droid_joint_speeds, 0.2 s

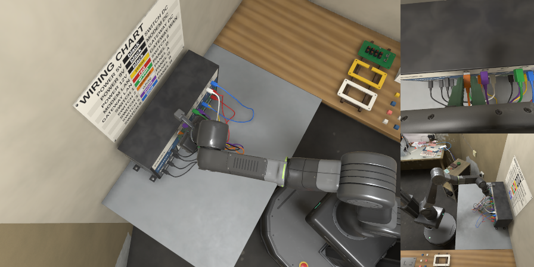R joints -33 41 66 -13 44 24, 692 288 960, 49 13 -86, 27 -96 1, 12. Torso joints 358. Base. Camera 436 434 1878, 23 -20 -95, -68 -73 -1

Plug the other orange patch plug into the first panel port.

[0.00, 0.04, -0.08, 0.01, 0.04, -0.02, 1.00, 0.000, 0.000, 0.000, 0.00]
